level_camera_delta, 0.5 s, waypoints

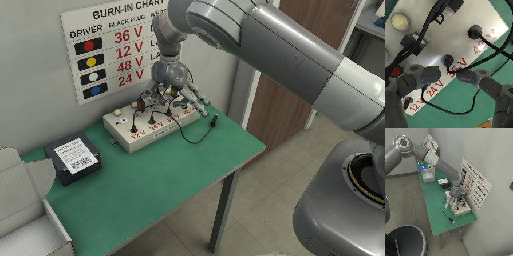R -22 663 840, 2 100 5, 99 -2 -16, 21, tips 0 -24 157, 30 121 160, 0 21 160, -30 124 157. Base. Camera 754, 6 67 74, 100 -8 0

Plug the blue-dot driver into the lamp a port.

R500390500499500499499t500501500i500504497m500500500r500500500 B501500500
